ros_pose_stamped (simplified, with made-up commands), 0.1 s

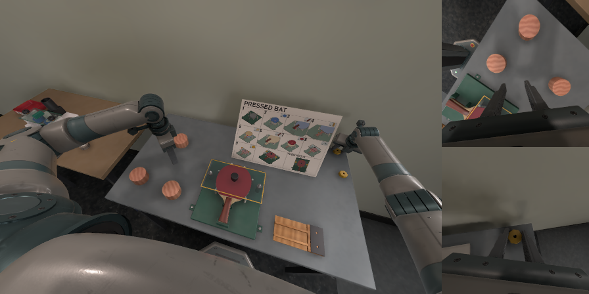R 833 -452 842, 44 -13 -89, -28 -96 0, 35. L 445 337 989, 0 -1 -100, 69 72 0, 51. Base. Camera 127 22 1565, 59 18 -79, 29 -96 0
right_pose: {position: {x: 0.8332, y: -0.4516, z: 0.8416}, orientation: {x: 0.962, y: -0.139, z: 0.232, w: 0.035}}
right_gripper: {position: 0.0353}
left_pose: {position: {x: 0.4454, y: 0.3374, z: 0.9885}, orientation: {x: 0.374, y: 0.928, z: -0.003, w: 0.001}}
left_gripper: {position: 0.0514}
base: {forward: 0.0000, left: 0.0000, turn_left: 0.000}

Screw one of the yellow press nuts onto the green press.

right_pose: {position: {x: 0.8329, y: -0.4524, z: 0.8446}, orientation: {x: 0.962, y: -0.139, z: 0.232, w: 0.035}}
right_gripper: {position: 0.0251}
left_pose: {position: {x: 0.4455, y: 0.3372, z: 0.9886}, orientation: {x: 0.374, y: 0.928, z: -0.003, w: 0.001}}
base: {forward: 0.0002, left: 0.0001, turn_left: 0.000}
